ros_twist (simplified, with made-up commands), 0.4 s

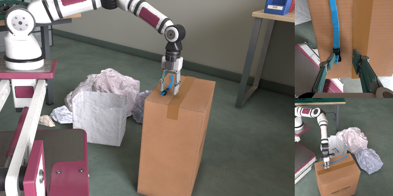R 180 -629 550, -1 -1 -100, -55 -84 1, 50. Camera -945 -250 1021, 89 -22 -41, -21 -97 8

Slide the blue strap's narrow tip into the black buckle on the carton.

twist: {linear: {x: 0.013, y: 0.023, z: -0.012}, angular: {x: 0.00, y: 0.00, z: -0.09}}
gripper: {position: 0.045}
